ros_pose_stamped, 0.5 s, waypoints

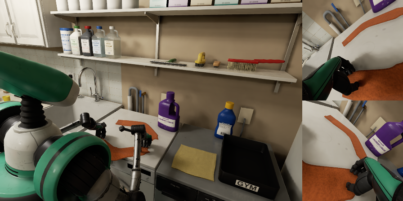R 532 -83 866, 1 1 -100, 96 27 1, 32, tips 15 24 124, 21 70 125, 4 70 126, -12 71 122, -27 73 109. L 458 189 866, 1 1 -100, -96 -28 -1, 32, tips 15 -24 124, 21 -70 126, 4 -70 125, -12 -71 122, -27 -73 109. Base. Camera -155 -549 1510, 80 48 -37, 52 -85 3
right_pose: {position: {x: 0.5319, y: -0.0829, z: 0.8659}, orientation: {x: -0.603, y: -0.798, z: -0.006, w: 0.001}}
right_gripper: {position: 0.0316}
right_thumb: {thumb_x: 0.0150, thumb_y: 0.0237, thumb_z: 0.1244}
right_index: {index_x: 0.0210, index_y: 0.0702, index_z: 0.1253}
right_middle: {middle_x: 0.0040, middle_y: 0.0703, middle_z: 0.1255}
right_ring: {ring_x: -0.0124, ring_y: 0.0706, ring_z: 0.1217}
right_little: {little_x: -0.0274, little_y: 0.0734, little_z: 0.1090}
left_pose: {position: {x: 0.4584, y: 0.1893, z: 0.8663}, orientation: {x: -0.799, y: 0.601, z: -0.001, w: 0.006}}
left_gripper: {position: 0.0316}
left_thumb: {thumb_x: 0.0152, thumb_y: -0.0237, thumb_z: 0.1241}
left_index: {index_x: 0.0209, index_y: -0.0705, index_z: 0.1255}
left_middle: {middle_x: 0.0042, middle_y: -0.0700, middle_z: 0.1253}
left_ring: {ring_x: -0.0124, ring_y: -0.0705, ring_z: 0.1217}
left_little: {little_x: -0.0274, little_y: -0.0734, little_z: 0.1090}
base: {forward: 0.0000, left: 0.0000, turn_left: 0.000}

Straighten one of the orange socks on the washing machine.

right_pose: {position: {x: 0.5294, y: -0.0839, z: 0.8616}, orientation: {x: -0.603, y: -0.798, z: -0.005, w: 0.002}}
right_gripper: {position: 0.0204}
right_thumb: {thumb_x: 0.0150, thumb_y: 0.0295, thumb_z: 0.1244}
right_index: {index_x: 0.0210, index_y: 0.0652, index_z: 0.1253}
right_middle: {middle_x: 0.0040, middle_y: 0.0652, middle_z: 0.1255}
right_ring: {ring_x: -0.0124, ring_y: 0.0656, ring_z: 0.1217}
right_little: {little_x: -0.0274, little_y: 0.0684, little_z: 0.1090}
left_pose: {position: {x: 0.4564, y: 0.1886, z: 0.8634}, orientation: {x: -0.799, y: 0.601, z: 0.000, w: 0.006}}
left_gripper: {position: 0.0215}
left_thumb: {thumb_x: 0.0153, thumb_y: -0.0280, thumb_z: 0.1249}
left_index: {index_x: 0.0209, index_y: -0.0645, index_z: 0.1255}
left_middle: {middle_x: 0.0041, middle_y: -0.0649, middle_z: 0.1253}
left_ring: {ring_x: -0.0124, ring_y: -0.0655, ring_z: 0.1217}
left_little: {little_x: -0.0274, little_y: -0.0684, little_z: 0.1090}
base: {forward: 0.0000, left: 0.0002, turn_left: 0.000}
